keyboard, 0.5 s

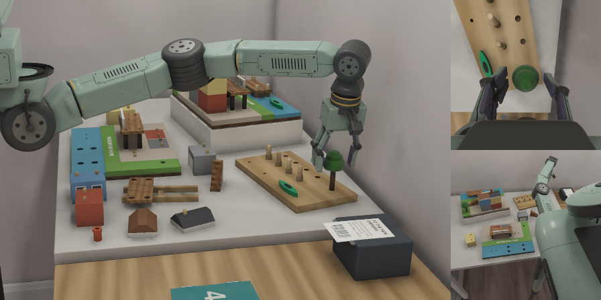R 253 554 1403, -5 98 20, 98 0 21, 69. Base. Camera 645, 1 36 93, 100 -2 0

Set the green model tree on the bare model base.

> f1 x24
